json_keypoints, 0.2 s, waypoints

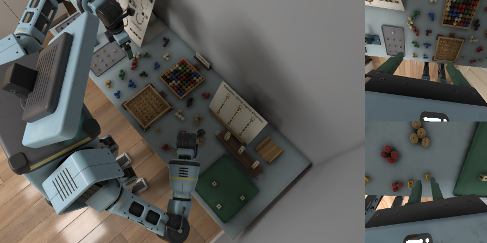R 362 -283 56, -1 0 -100, 38 -92 0, 23. L 382 193 292, 0 0 -100, 0 -100 0, 110. Base. Camera 215 -527 1310, 17 29 -94, 82 -57 -3
{"right": {"points": [363.3, -282.7, 176.0, 353.7, -263.1, 56.0, 370.2, -302.8, 55.9]}, "left": {"points": [381.6, 192.9, 412.1, 381.7, 127.9, 292.1, 381.5, 257.9, 292.1]}, "base": [0.0, 0.0, 0.000]}

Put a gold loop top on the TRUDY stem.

{"right": {"points": [363.9, -283.7, 168.0, 354.8, -265.3, 48.1, 370.1, -302.3, 47.9]}, "left": {"points": [381.4, 192.8, 412.0, 381.4, 127.8, 292.0, 381.3, 257.8, 292.0]}, "base": [0.2, -0.1, 0.000]}
